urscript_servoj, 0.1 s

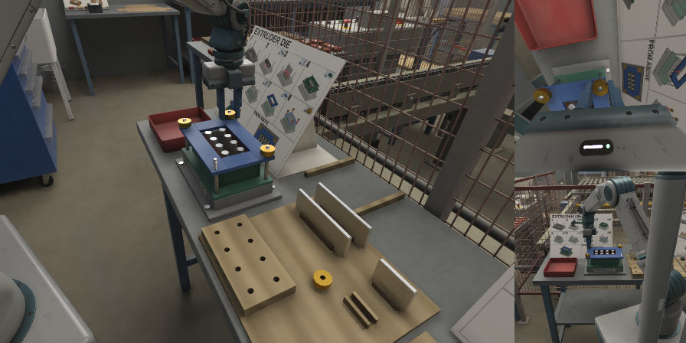R joints -13 37 -7 82 5 62 121, 636 88 114, 0 1 -100, 90 -44 -1, 27. Torso joints 505. Base. Camera 143 -404 427, 64 51 -57, 64 -76 3
servoj([-0.2257, 0.6410, -0.1182, 1.4269, 0.0871, 1.0822, 2.1149])
rq_move(192)
set_torso([0.505])
set_base([0.000, 0.000, 0.0000])

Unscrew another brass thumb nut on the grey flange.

servoj([-0.1462, 0.6411, 0.0041, 1.4210, 0.0049, 1.0873, 1.6143])
rq_move(213)
set_base([0.000, 0.000, 0.0002])
